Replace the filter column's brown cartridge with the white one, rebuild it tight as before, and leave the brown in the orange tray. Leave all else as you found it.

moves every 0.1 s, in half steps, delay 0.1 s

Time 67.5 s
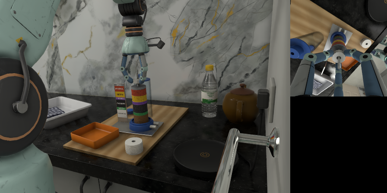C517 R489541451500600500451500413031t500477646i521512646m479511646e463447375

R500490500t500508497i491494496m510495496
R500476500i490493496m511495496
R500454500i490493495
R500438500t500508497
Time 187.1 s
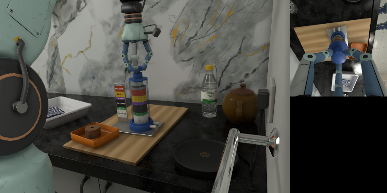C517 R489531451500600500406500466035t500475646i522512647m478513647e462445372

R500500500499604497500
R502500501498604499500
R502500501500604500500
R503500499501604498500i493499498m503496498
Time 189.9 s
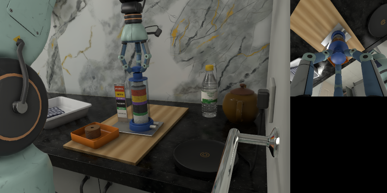C517 R489531451500600500484500401035t500475646i521512647m477512646e462445372

R500500500500496500500t500503499i496499499m503498499
R500500500500492500500t500501500i499500500m501499500
R500500500500482500500t500499500i501500500m499501500
R500500500500468500500t500497500i503501500m497502500
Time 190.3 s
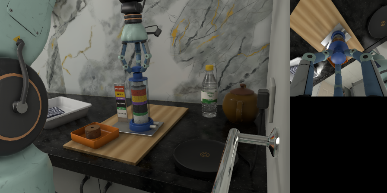C517 R489531451500600500489500401035t500474646i522513647m476512646e462445372

R500500500499438502500t500496500i504501500m497503500
R500500500499408502500i503501500
R500500500500394500500t500498500i503502500m499501500
R500500500500390500500
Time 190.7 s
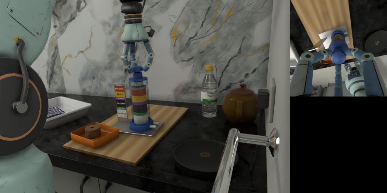C517 R489531451500600500542500409043t500470646i525514647m474514646e462445372

R500500500499392502500t500499500m500501500
R500500500501392503500
R500500500501392503500
R500500500499392502500
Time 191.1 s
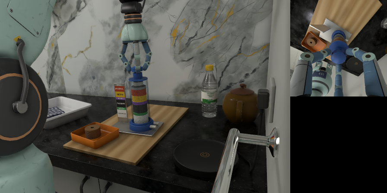C517 R489531451500600500595500470045t500469646i527515647m474515646e462445372

R500500500499392502500
R500500500502392501500
R500500500502392501500
R500500500499390502500
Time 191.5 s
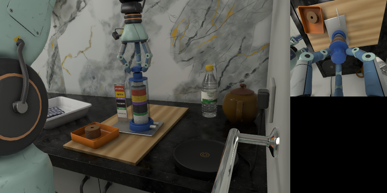C517 R489531451500600500587500549045t500469646i527515647m474515646e462445372

R500500500499390502500
R500500500499390502500
R500500500500390500500
R500500500502392501500
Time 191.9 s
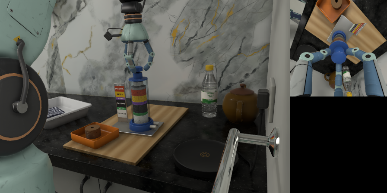C517 R489531451500600500512500599045t500469646i527515647m474515646e462445372

R500500500499394502500
R500500500499392502500
R500500500499390502500
R500500500500390500500
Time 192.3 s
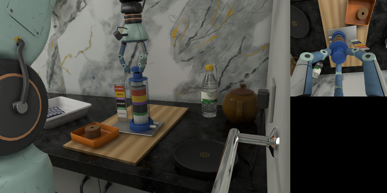C517 R489531451500600500444500583045t500469646i527515647m474515646e462445372

R500500500502390501500
R500500500501390503500
R500500500499392502500
R500500500500392500500
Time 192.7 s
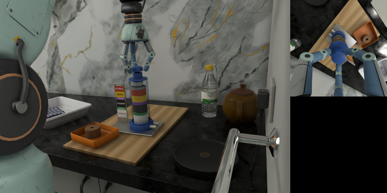C517 R489531451500600500401500515045t500469646i527515647m474515646e462445372

R500500500500392500500
R500500500499390502500
R500500500499392502500
R500500500502400501500
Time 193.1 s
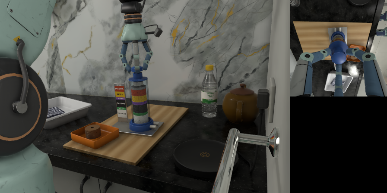C517 R489531451500600499423500437045t500469646i527515647m474515646e462445372

R500500500502438501500
hold
R500500500
R500500500500500500500
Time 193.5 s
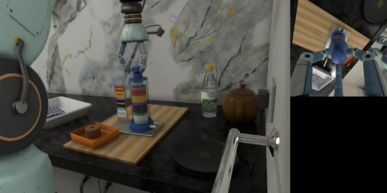C517 R489531451500600500451500413045t500469646i527515647m474515646e462445372

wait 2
Rt500505500i495497500m504498500
hold
Rt500505500i495497500m504498500
Rt500505500i495497500m504498500
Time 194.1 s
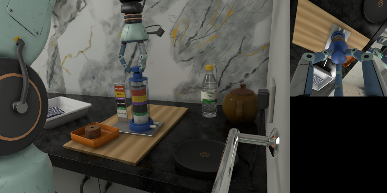C517 R489531451500600500451500413038t500473647i523513647m476514646e462445372

Rt500501500i498499499m501499500
Rt500502499i495497498m504498499
R500500500500524500500
R500500500500566500500i496498498m504498498
R500500500498594499500
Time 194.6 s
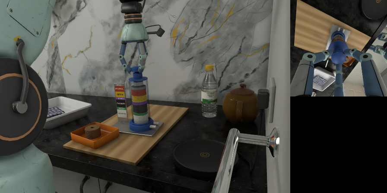C517 R489531451500600500440500420036t500474646i522512647m477514647e462445372

R499500502499604497500t500502499m502496498
R499500502501602498500i496500499m502496499
R500500500501604498500
R502500501500606500500
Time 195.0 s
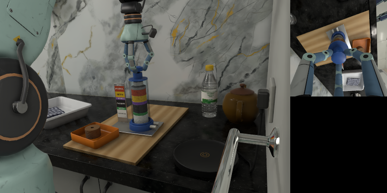C517 R489531451500600500401500485035t500475646i523512647m478513646e462445372

R502500501500606500500
R502500501498604499500
R502500501498604499500i494500498
R502500501501604498500
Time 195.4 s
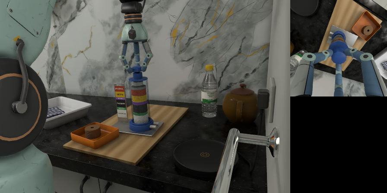C517 R489531451500600500420500560035t500475646i523512647m478513646e462445372

R502500501501606498500
R500500500498604499500
R502500501498604499500
R502500501501604498500
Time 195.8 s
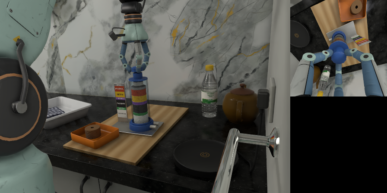C517 R489531451500600499486501599035t500475646i522513647m478513646e462445372

R503500499501606498500
R501500498500604500500
R501500498498604499500
R501500498499604497500
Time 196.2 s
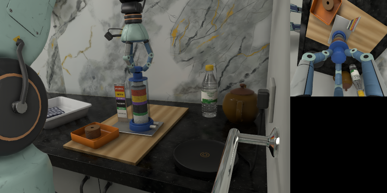C517 R489531451500600500561500579035t500474646i522513646m478512646e462445372

R501502498501606498500i495498499m501499500
R501500498501604498500
R501500498498604499500
R500502500498606499500
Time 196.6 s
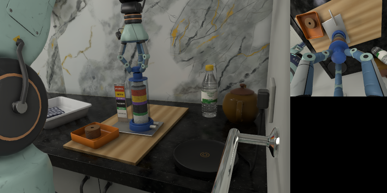C517 R489531451500600500600500502035t500474646i523512647m478512646e462445372

R500502500501604498500
R501500498501602498500
R501500498500606500500
R500502500498582499500
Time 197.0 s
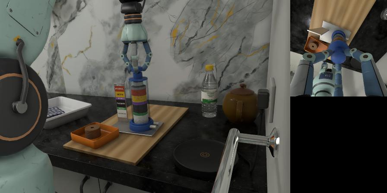C517 R489531451500600500578500438035t500474646i522512647m478512647e462445372

R500500500498538499500
hold
Ri496499499m502500499
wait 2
R500502500501542498500t500503499m503499498
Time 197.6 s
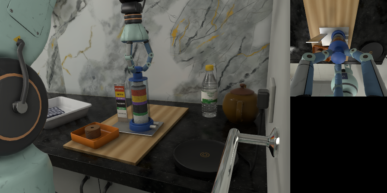C517 R489531451500600499559500419035t500474646i522512647m477513646e462445372

R500502500501578498500i495498498
R500500500500558500500
R500500500500520500500t500503499m503498499
R500500500500504500500m503497499
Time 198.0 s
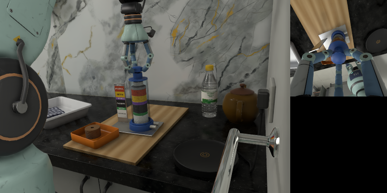C517 R489531451500600500526500403035t500474646i522511647m478513646e462445372

hold
hold
R500500500500542500500t500505499i494498498m505496499
R500500500500578500500t500504499i494499498m504497499
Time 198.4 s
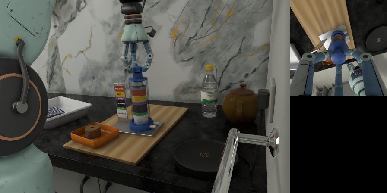C517 R489531451500600500524500403035t500474646i522512646m478513646e462445372

R500500500500558500500
Rm504496498
hold
Rt500505499i493498498m505495498
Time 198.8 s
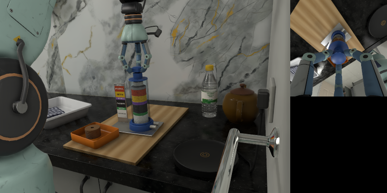C517 R489531451500600500486500401034t500475646i522512646m478513646e462445372

Rt500506498i492497497m506495497
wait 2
R500500500500498500500t500503499i496499499m503497499
R500500500500492500500t500499500i500500501m500500501
R498500499500482500500t500498500i502501500m498501500
R498500499500470500500t500496500i504502500m496502500
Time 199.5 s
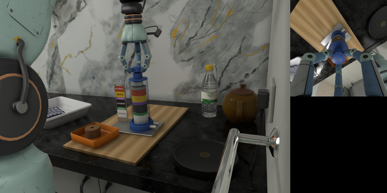C517 R489531451500600500489500401035t500475646i522512647m477513646e462445372

R500500500500440500500t500496500
R500500500500410500500m498501500
R500500500499396502500i502501500m499501500
R502500501499394502500t500499500
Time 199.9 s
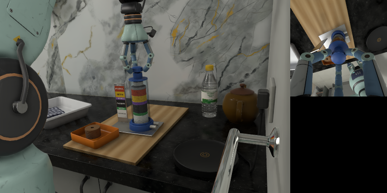C517 R489531451500600500533500406043t500470646i525514647m474515646e462445372

R502500501502392501500i501501500
R500500500502394501500
R500500500499394502500
R500500500499396502500
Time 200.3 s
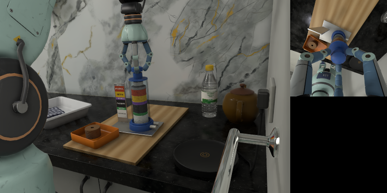C517 R489531451500600500591500459045t500469646i527515647m474515646e462445372

R500500500499394502500
R500500500501394503500
R500500500501394503500
R500500500500394500500
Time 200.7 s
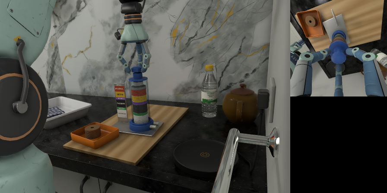C517 R489531451500600500593500537045t500469646i527515647m474515646e462445372

R500500500500394500500
R500500500499394502500
R503498499499392502500
R502500501501400503500
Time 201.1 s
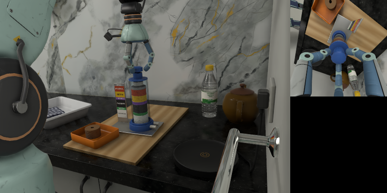C517 R489531451500600500538500593045t500469646i527515647m474515646e462445372

R500500500502440501500
R498500499500478500500
hold
hold
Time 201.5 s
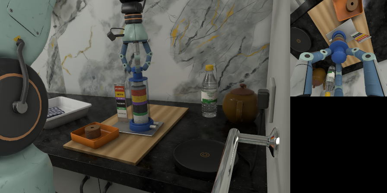C517 R489531451500600500490500600045t500469646i527515647m474515646e462445372

hold
Rt500505500i495497500m504498500
hold
Rm504498500
Rt500505500i499500499m504497500
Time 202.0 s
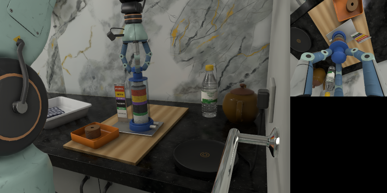C517 R489531451500600500490500600039t500473646i524513647m476514646e462445372

Rt500500501
Rt500501500i496498499m501499500
Rt500503498i493496498m503498498
hold
R500500500500520500500i495497498
R503500499500554500500
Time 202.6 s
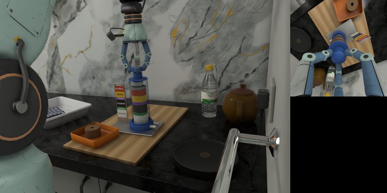C517 R489531451500600500492500600035t500474646i522513647m478513646e462445372

R503500499501578498500
R501500498499584497500
R501500498498588499500i493501499
R501500498500588500500
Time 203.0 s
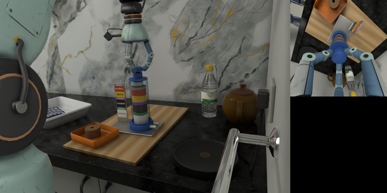C517 R489531451500600500548500588035t500475646i524510646m479514646e462445372

R501500498501586498500i492502498m502495499
R501500498501586498500i491502498
R501500498500568500500
R501500498500532500500
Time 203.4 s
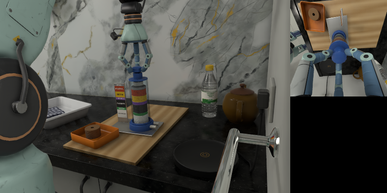C517 R489531450500600500591500542035t500475646i524512647m479513646e462445372

hold
hold
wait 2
R499500497500544500500t500504499i490500497m503496499
R498500499498580499500i489500497
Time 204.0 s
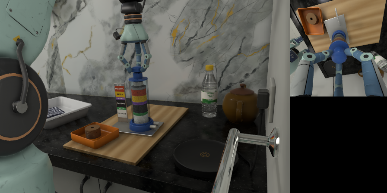C517 R489531450500600500594500535035t500475646i524512647m479513646e462445372

R500500500498558499500m504496498
R501500498500520500500
hold
hold
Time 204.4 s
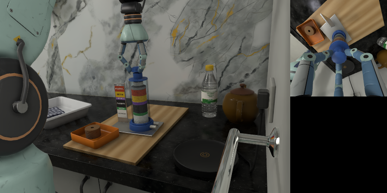C517 R489531450500600500600500497034t500475646i523513647m479513646e462445372

hold
R499500497500542500500t500504498i488498496m504495498
R498500499499578497500m505495498
R498500499499558497500
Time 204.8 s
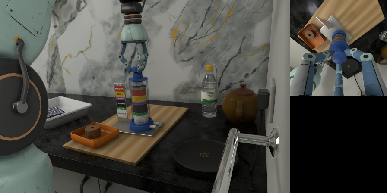C517 R489531450500600500597500476034t500475646i523512647m480513646e462445372

R498500499500522500500m504494498
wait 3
Rt500502499i493500498m502496499
R499498497t500499500i499500500m501500500
R499496497t500498500i502501500m498501500
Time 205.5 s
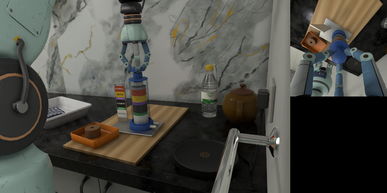C517 R489531450500600500592500460035t500475646i524511647m480514646e462445372

R500494500t500496500i503503500m496502500
R500484500t500489500i508507499m489505500
R500468500t500478501i519513499m480510501
R500446500t500478501i519513500m479510501
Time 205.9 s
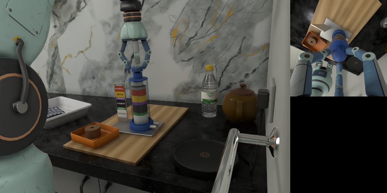C517 R489529450500600500592500460049t500467646i530515647m474518646e462445371

R500432500t500484501i513509500
R500440500t500493500m491504500
R500456500
R499478502
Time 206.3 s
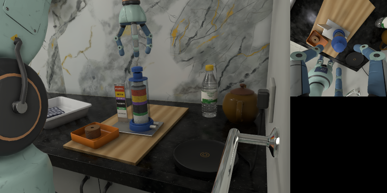C517 R489516450500600500592500460088t500448647i545526647m455526647e461443369

R499494502t500499500
hold
hold
hold
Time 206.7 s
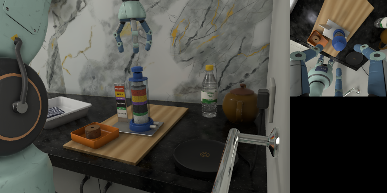C517 R488514450500600500592500460090t500447647i546526647m454527647e461443369

hold
hold
hold
hold
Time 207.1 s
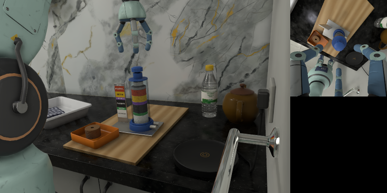C517 R488514450500600500592500460090t500447647i546526647m454527647e461443369

hold
hold
hold
hold
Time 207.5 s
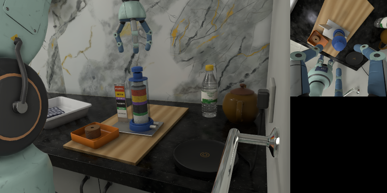C517 R488514450500600500592500460090t500447647i546526647m454527647e461443369

done
